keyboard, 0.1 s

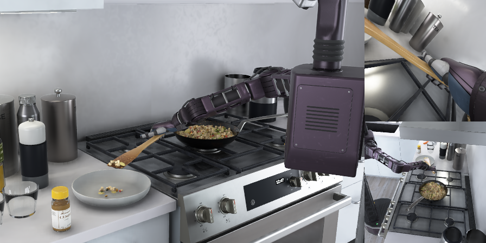R -81 520 1560, -27 96 9, -86 -28 42, 0, tips 54 81 67, 19 39 58, 4 39 55, -10 37 51, -24 40 48. Camera 580, 0 26 96, 100 -2 0

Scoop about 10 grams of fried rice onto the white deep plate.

> a2 r8 w1 i3 l1
